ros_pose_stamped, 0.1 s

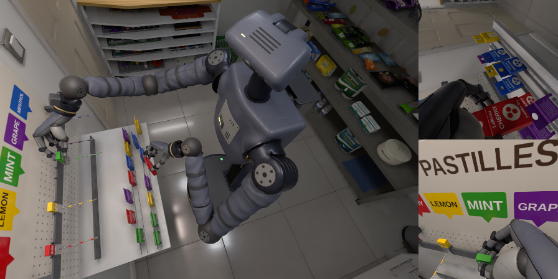R 677 -55 348, 1 71 -70, 100 -2 -1, 7, tips 15 34 124, 23 56 125, 6 56 125, -11 42 56, -22 42 51. L 421 -15 197, 76 28 -58, -21 96 18, 47, tips 15 -16 124, 24 -78 125, 6 -78 125, -10 -41 58, -21 -40 52. Base. Camera 346 311 948, -23 -42 -88, -94 31 9
right_pose: {position: {x: 0.6767, y: -0.0547, z: 0.3479}, orientation: {x: -0.661, y: -0.644, z: -0.274, w: 0.271}}
right_gripper: {position: 0.0067}
right_thumb: {thumb_x: 0.0145, thumb_y: 0.0344, thumb_z: 0.1239}
right_index: {index_x: 0.0233, index_y: 0.0558, index_z: 0.1254}
right_middle: {middle_x: 0.0059, middle_y: 0.0564, middle_z: 0.1252}
right_ring: {ring_x: -0.0105, ring_y: 0.0424, ring_z: 0.0560}
right_little: {little_x: -0.0221, little_y: 0.0423, little_z: 0.0509}
left_pose: {position: {x: 0.4210, y: -0.0145, z: 0.1965}, orientation: {x: -0.054, y: 0.888, z: 0.131, w: 0.438}}
left_gripper: {position: 0.0470}
left_thumb: {thumb_x: 0.0152, thumb_y: -0.0161, thumb_z: 0.1243}
left_index: {index_x: 0.0242, index_y: -0.0780, index_z: 0.1252}
left_middle: {middle_x: 0.0062, middle_y: -0.0782, middle_z: 0.1252}
left_ring: {ring_x: -0.0098, ring_y: -0.0410, ring_z: 0.0578}
left_little: {little_x: -0.0213, little_y: -0.0398, little_z: 0.0523}
base: {forward: 0.0000, left: 0.0000, turn_left: 0.000}

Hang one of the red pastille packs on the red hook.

right_pose: {position: {x: 0.7091, y: -0.0361, z: 0.3488}, orientation: {x: -0.662, y: -0.642, z: -0.277, w: 0.269}}
right_gripper: {position: 0.0000}
right_thumb: {thumb_x: 0.0162, thumb_y: 0.0469, thumb_z: 0.1197}
right_index: {index_x: 0.0220, index_y: 0.0485, index_z: 0.1228}
right_middle: {middle_x: 0.0058, middle_y: 0.0512, middle_z: 0.1221}
right_ring: {ring_x: -0.0107, ring_y: 0.0426, ring_z: 0.0558}
right_little: {little_x: -0.0217, little_y: 0.0423, little_z: 0.0507}
left_pose: {position: {x: 0.4456, y: 0.0242, z: 0.2304}, orientation: {x: -0.039, y: 0.905, z: 0.141, w: 0.399}}
left_gripper: {position: 0.0320}
left_thumb: {thumb_x: 0.0157, thumb_y: -0.0300, thumb_z: 0.1223}
left_index: {index_x: 0.0226, index_y: -0.0695, index_z: 0.1242}
left_middle: {middle_x: 0.0059, middle_y: -0.0708, middle_z: 0.1231}
left_ring: {ring_x: -0.0099, ring_y: -0.0412, ring_z: 0.0576}
left_little: {little_x: -0.0213, little_y: -0.0406, little_z: 0.0520}
base: {forward: -0.0001, left: 0.0000, turn_left: 0.000}
